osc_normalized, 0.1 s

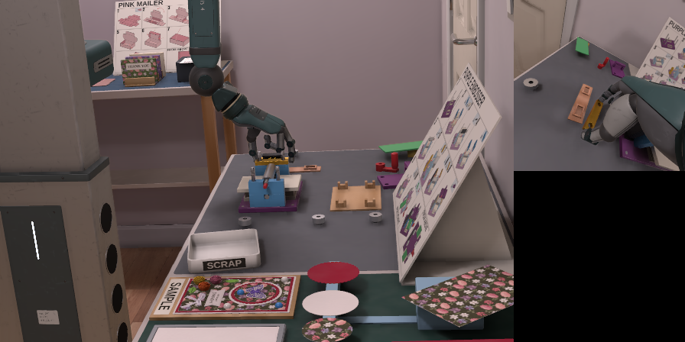R 163 -440 43, 24 -5 -97, -13 -99 2, 44, tips 15 7 124, 15 87 125, 6 45 63. Base. Camera -1649 -796 591, 93 20 -30, 19 -98 -8

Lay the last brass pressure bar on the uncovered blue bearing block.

[-0.048, -0.025, 0.082, -0.003, 0.061, 0.038, 0.39, 0.000, 0.000, 0.000, 0.000, 0.000, 0.000, 0.000, 0.000, 0.000, 0.000, 0.000, 0.000]
